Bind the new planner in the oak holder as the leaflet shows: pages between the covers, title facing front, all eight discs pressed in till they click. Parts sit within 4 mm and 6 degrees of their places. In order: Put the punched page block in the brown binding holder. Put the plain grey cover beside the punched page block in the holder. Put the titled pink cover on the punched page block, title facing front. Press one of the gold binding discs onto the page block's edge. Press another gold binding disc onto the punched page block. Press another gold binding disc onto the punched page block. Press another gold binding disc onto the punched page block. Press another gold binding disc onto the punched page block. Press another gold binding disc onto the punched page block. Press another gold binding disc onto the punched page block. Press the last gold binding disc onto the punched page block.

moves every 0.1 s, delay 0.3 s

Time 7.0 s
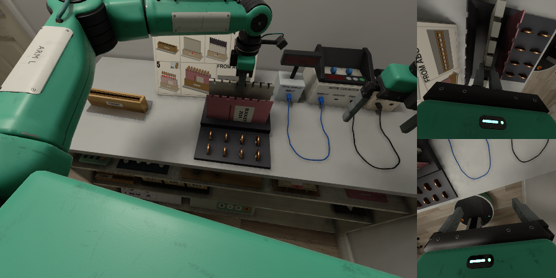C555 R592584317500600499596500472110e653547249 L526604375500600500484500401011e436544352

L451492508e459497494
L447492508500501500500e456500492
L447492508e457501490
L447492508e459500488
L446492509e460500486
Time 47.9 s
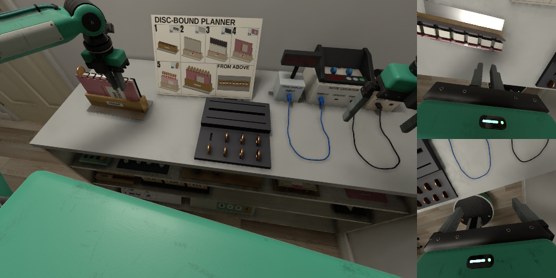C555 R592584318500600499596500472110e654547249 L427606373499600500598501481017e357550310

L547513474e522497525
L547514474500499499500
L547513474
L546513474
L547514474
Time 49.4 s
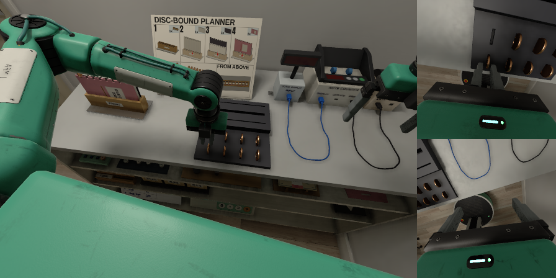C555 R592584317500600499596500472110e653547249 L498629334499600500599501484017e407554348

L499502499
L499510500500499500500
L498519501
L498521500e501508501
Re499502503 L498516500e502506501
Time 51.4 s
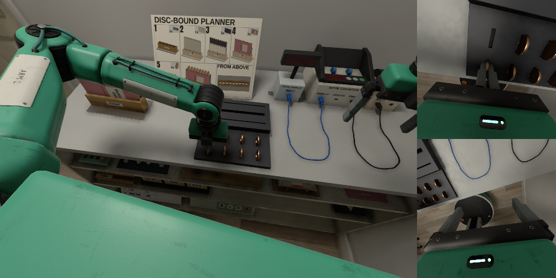C555 R592584317500600499596500472110e653547249 L498638334500600500599500485004e409559349

hold
L499489499
L497479500
L490479504
L482484509500501500500
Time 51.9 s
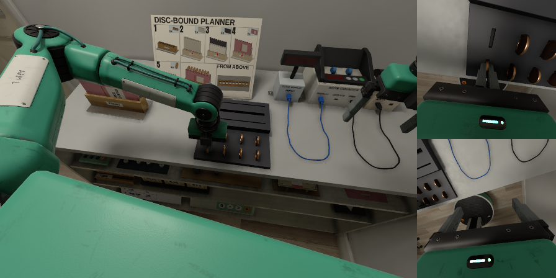C555 R592584317500600499596500472110e653547249 L498637334500600500599500485004e409559349

L470484516
L459482522e459487481
L454481524
L453480524500501500500
L453481525
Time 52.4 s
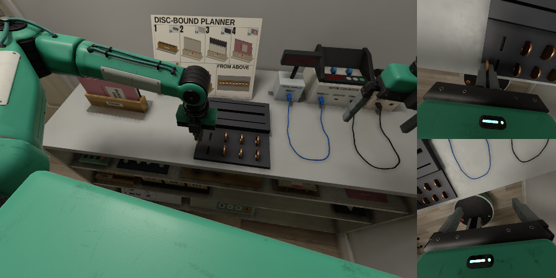C555 R592584317500600499596500472110e653547249 L488627340500600500599500484004e399554345

L454480525
L454480524500500501500
L454480525
L455481524500501501500
L454480525e479496477
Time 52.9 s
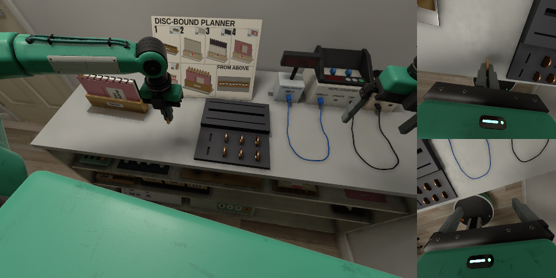C555 R592585317500600499596500472110e654548249 L463618354501600500598499483004e376551330

L454480524e482497479
L455480524e486498482
Re499497501 L455481524500501501500
L454481525
L454481525
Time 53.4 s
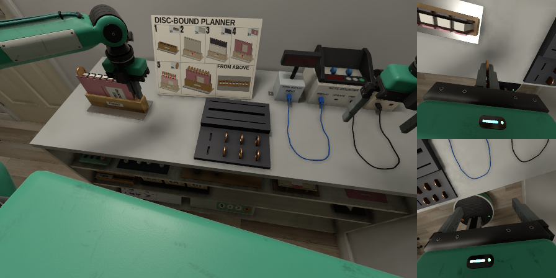C555 R592584318500600499596500472110e654548249 L439607368500600500598499482004e362549317

L454485524
L453490525
L452494525501501501500
L453496525
L457497523500501500500
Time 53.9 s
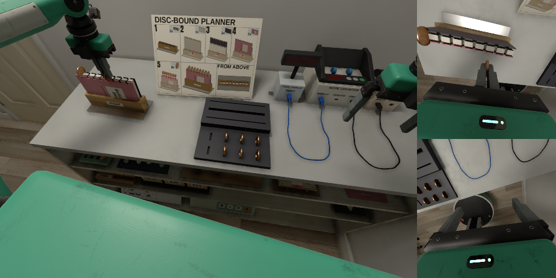C555 R592584318500600499596500472110e654546249 L414597383500600500598500481004e356549309

L468501517e503496504
L480505511e503496504
L491503505e502500503
L498501500501500501500
L501499499
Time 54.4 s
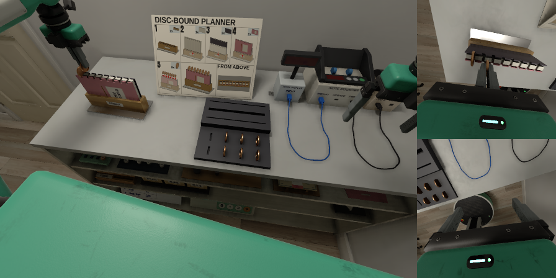C555 R592584318500600499596500472110e654546249 L391597395501600499598499479004e356549309

L501498499
hold
hold
L501498499
L502498499
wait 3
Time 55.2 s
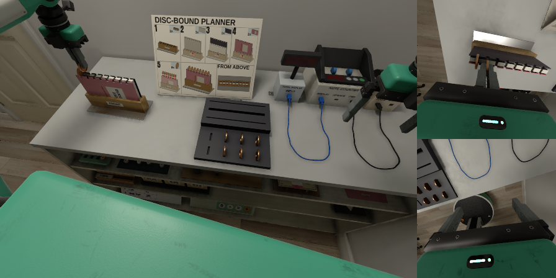C555 R592584318500600499596500472110e654546249 L390598396500600500598500479004e356549309

L501504498
L501510498
L500512498
L500512499
L500511499
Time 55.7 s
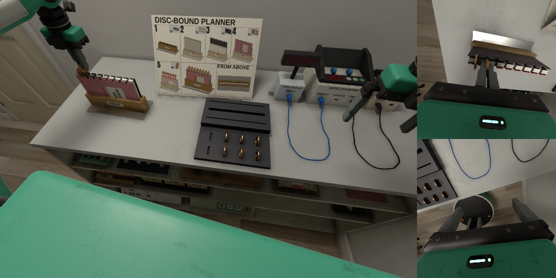C555 R592584318500600499596500472110e654546249 L391599396500600500598500479004e356549309

L500510499
L500508499
L500509499
L500501499
L500493499
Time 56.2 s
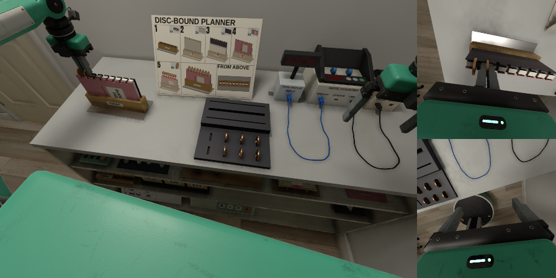C555 R592584318500600499596500472110e654547249 L391604396500600501598500479004e356551309

L500492499
hold
L501495498
hold
L500498499
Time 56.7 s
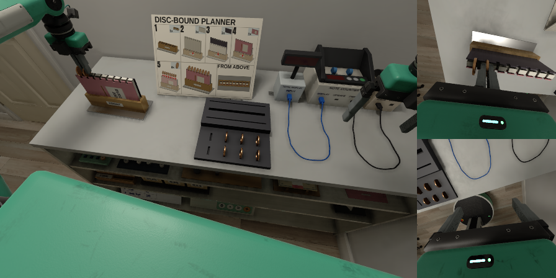C555 R592584317500600499596500472110e654546249 L391603396500600500598500479004e356551308

L500501499
L500504499500500500513
L500503498
hold
hold
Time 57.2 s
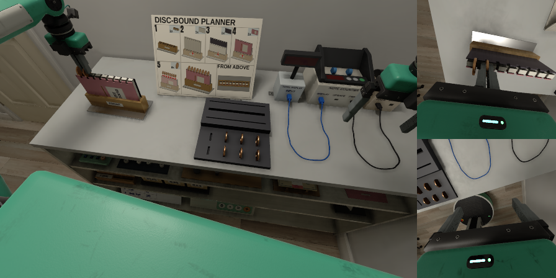C555 R592584317500600499596500472110e654546249 L391604396500600500598500479008e356551308

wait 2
L501484499
L503471498
L512477495
L523490491e503495504
L535499486e503496504
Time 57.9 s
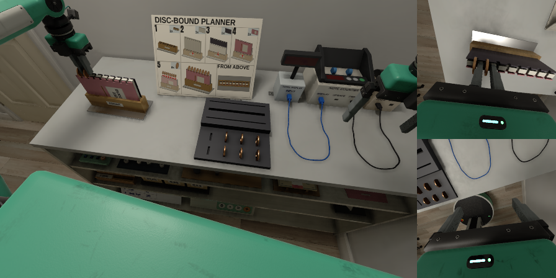C555 R592584317500600499596500472110e654546249 L391602395500600500598500479017e356551308

L544503482500499500500e505497507
L548505481e506497508
L549506481
L548507481
L548507481
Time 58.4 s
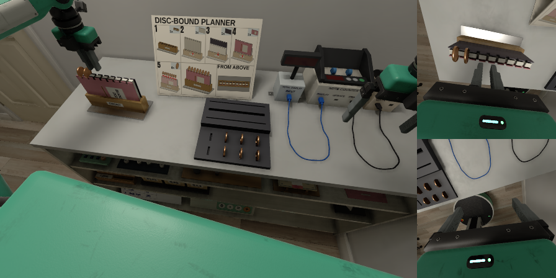C555 R592585318500600499596500472110e654547249 L405597390500600500598500480017e357549310

L548507481500499499500
L548509481
L547510481e518496520
L547512481e521496522
L547513481500499500500e523497523
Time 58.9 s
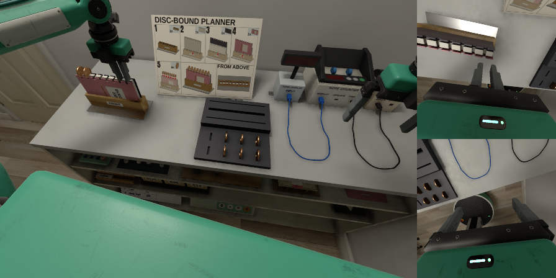C555 R592584318500600499596500472110e654546249 L431601380500600500598500481017e362548317

L547514481
L546514482
L546515482500500499500
L546516481500499499500e532502524
L546515482e536502524
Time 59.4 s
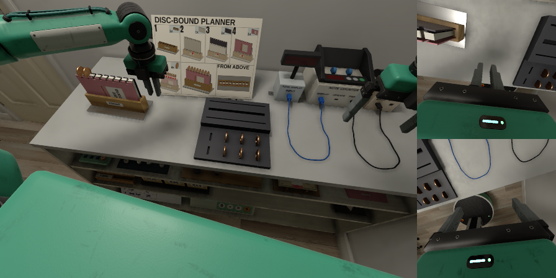C555 R592584317500600499596500472110e654546249 L457608369499600500598501482017e373546328

L546515482e537505523
L546515481e541505522
L545515481
L546515482500499499500
L546515482
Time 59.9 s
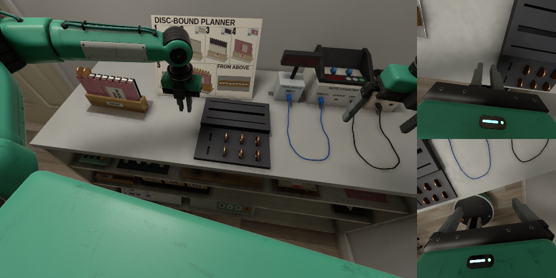C555 R592584317500600499596500472110e654546249 L482618360499600500599501483017e392548341

L544515482e545508514
Re500501501 L537512485
L528509487e530506506
L514505493
hold
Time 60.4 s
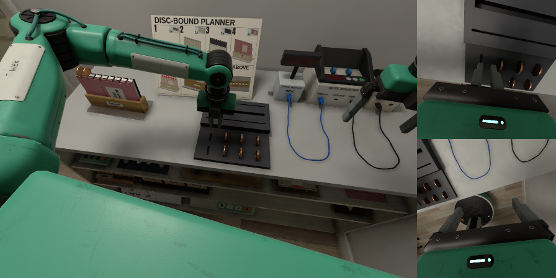C555 R592585317500600499596500472110e653547249 L507627350499600500599501484017e416553350

hold
hold
hold
hold
L499500499
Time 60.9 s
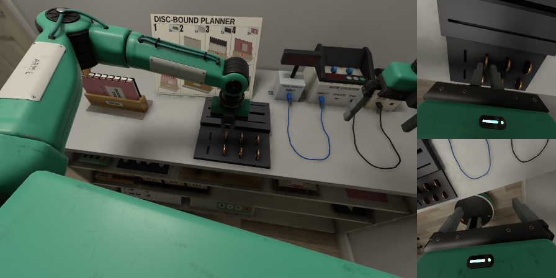C555 R592583317500600499596500472110e653546249 L514628347500600500599500484017e424553352

L498500499
hold
hold
hold
L498510500
L498520500
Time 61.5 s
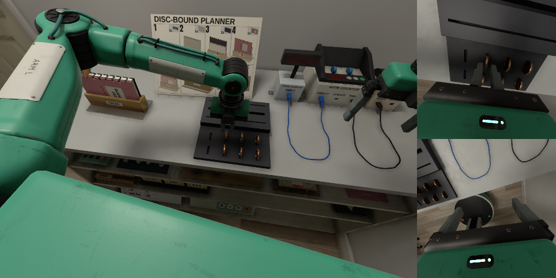C555 R592584317500600499596500472110e653546249 L514628346500600500599500484017e423553352

L498521500
L499515499
L499508499
hold
hold
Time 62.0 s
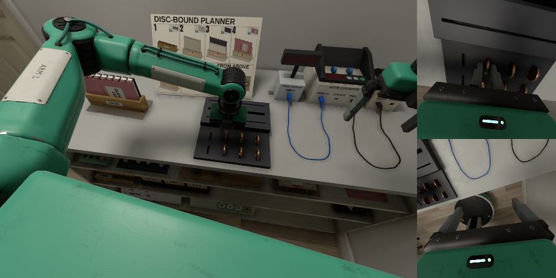C555 R592584317500600499596500472110e653546249 L514636347500600500599500484017e424558352

L500499499500500500483
hold
hold
L499499500
hold
hold
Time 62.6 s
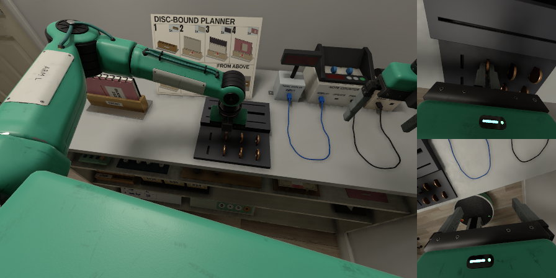C555 R592584317500600499596500472110e653546249 L514637347500600500599500484004e424558352

hold
L499488499
L497478500
L490479502e491488499
Re499499503 L482484505e483488496
L470484511
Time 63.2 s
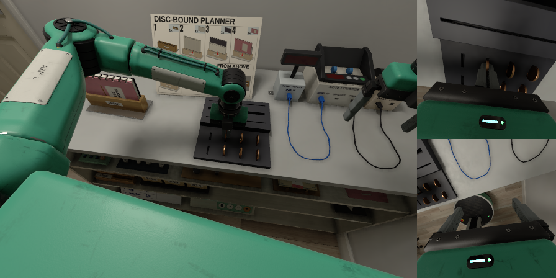C555 R592584317500600499596500472110e653546249 L514634347500600500599500484004e424557352

L460482515
L455479517500501500500
L454480517
L454480517e459490482
L454480517e463490481
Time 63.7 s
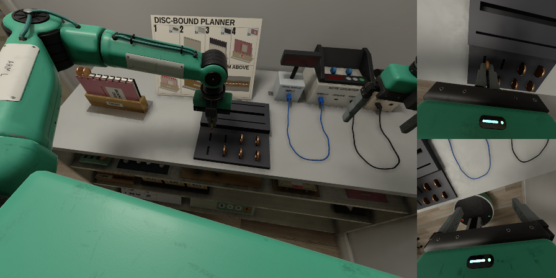C555 R592584317500600499596500472110e653547249 L500625352500600500599500484004e410552349

L454480517e465493480
L453479517500501501500e464496478
L453480517e468497478
L454480518e471496478
L455479517e473497478
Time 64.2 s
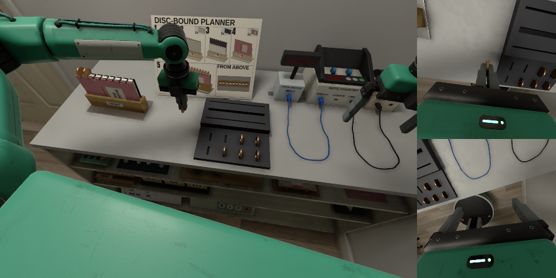C555 R592585317500600499596500472110e654547249 L475614362500600500598500483004e387548339

L455479517500501500500e475498478
L454480517e479500480
L454481516e481500481
L455483517e484501483
L455486517500501501500e487500485
